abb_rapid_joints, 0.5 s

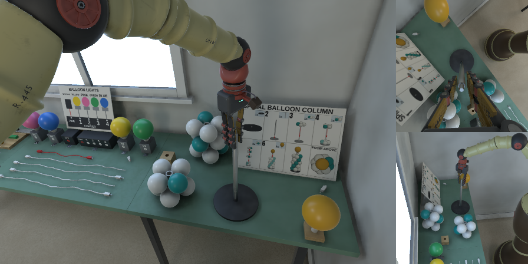R joints 0 25 22 74 0 58 -78, 700 2 330, 0 0 -100, -98 20 0, 26. Torso joints 339. Camera 192 -329 822, 57 56 -60, 63 -77 -10
MoveAbsJ [0.0,25.4,22.1,74.1,0.1,58.3,-78.4], vmax, fine, tool0;
g_MoveTo 25.8;
Set_torso [338.7];

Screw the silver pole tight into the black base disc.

MoveAbsJ [0.0,25.2,22.3,74.2,0.3,58.0,-142.8], vmax, fine, tool0;
